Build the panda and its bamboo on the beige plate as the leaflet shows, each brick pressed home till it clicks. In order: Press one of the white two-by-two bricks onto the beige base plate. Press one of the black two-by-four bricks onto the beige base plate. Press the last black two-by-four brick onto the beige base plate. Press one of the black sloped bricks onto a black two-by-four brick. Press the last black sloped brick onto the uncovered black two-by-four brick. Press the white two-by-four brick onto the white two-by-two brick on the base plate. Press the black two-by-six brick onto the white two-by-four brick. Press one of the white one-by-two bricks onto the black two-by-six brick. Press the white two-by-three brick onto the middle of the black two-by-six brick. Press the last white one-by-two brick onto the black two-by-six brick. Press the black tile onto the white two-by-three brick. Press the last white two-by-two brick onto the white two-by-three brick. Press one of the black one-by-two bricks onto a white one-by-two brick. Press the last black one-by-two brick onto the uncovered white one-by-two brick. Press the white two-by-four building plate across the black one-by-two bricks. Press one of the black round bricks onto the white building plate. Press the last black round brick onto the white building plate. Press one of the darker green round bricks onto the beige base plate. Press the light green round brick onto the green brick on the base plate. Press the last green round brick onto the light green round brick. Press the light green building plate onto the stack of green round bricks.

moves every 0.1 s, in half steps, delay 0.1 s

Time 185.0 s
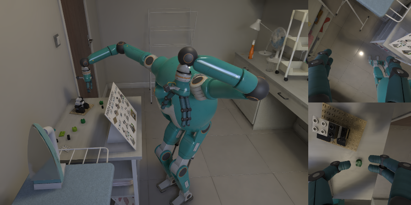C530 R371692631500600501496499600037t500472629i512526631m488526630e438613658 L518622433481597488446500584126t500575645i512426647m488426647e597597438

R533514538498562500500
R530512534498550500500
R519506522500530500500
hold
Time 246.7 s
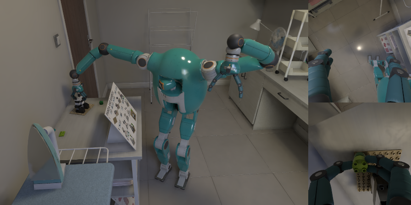C530 R345714628499600501598501478023t500479628i512518630m488519630e405614646 L584622483490597480411500546126t500575645i512426647m488426647e650597526

R500522500
R500528500
R500526500
R500522500
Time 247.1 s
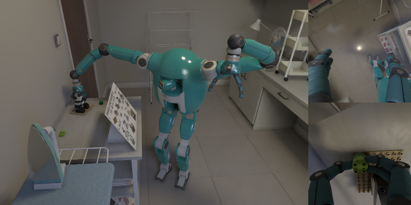C530 R345715628498600501598502478023t500479628i512518629m488518629e404615646 L584622483490597480411500546126t500575645i512426647m488426647e650597526

R500516500
R500508500
hold
R500508500
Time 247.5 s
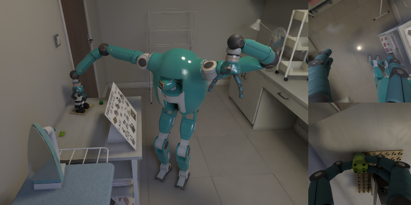C530 R345715628499600501598501478023t500479628i512518629m488518629e404615646 L584622483490597480411500546126t500575645i512426647m488426647e650597526

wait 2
R500502500t500509497i500492498m500492498
R500498500t500503499i500497499m500497499
Rt500499500i500501500m500501500
Rt500498499i500502499m500502499
